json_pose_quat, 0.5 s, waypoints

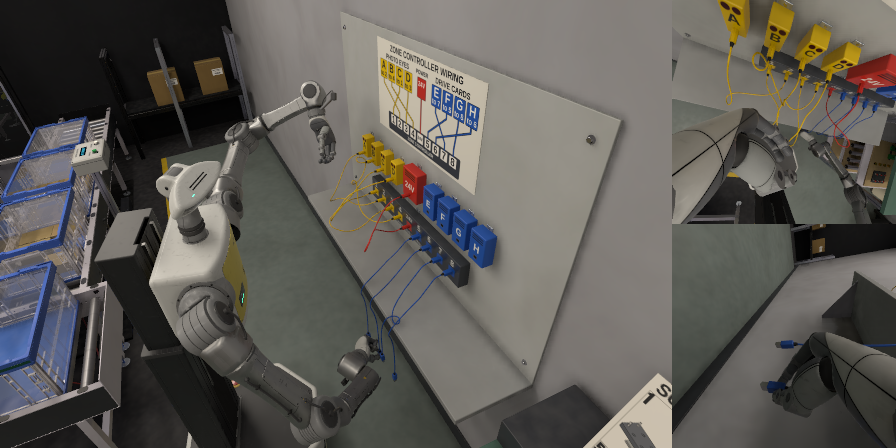R 531 56 490, 72 14 -68, -14 99 6, 0, tips 17 38 134, 17 61 135, 7 47 69, -11 45 61. L 441 402 1172, -24 -89 -38, -38 -27 88, 21, tips 16 -32 134, 25 -69 136, 6 -70 135, -11 -70 131. Base. Camera 365 -898 1856, 5 80 -60, 99 -14 -10
{"right": {"position": [0.531, 0.056, 0.490], "rotation": [0.398, -0.054, 0.914, 0.056], "gripper": 0.000, "thumb": [0.017, 0.038, 0.134], "index": [0.017, 0.061, 0.135], "middle": [0.007, 0.047, 0.069], "ring": [-0.011, 0.045, 0.061]}, "left": {"position": [0.441, 0.402, 1.172], "rotation": [0.556, 0.798, -0.233, 0.011], "gripper": 0.021, "thumb": [0.016, -0.032, 0.134], "index": [0.025, -0.069, 0.136], "middle": [0.006, -0.070, 0.135], "ring": [-0.011, -0.070, 0.131]}, "base": [0.000, 0.000, 0.000]}

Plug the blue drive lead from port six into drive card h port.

{"right": {"position": [0.515, 0.052, 0.501], "thumb": [0.020, 0.069, 0.119], "index": [0.023, 0.032, 0.120], "middle": [0.007, 0.048, 0.069], "ring": [-0.011, 0.047, 0.060]}, "left": {"position": [0.440, 0.402, 1.172], "index": [0.025, -0.069, 0.135], "middle": [0.006, -0.069, 0.135], "ring": [-0.011, -0.071, 0.131]}}
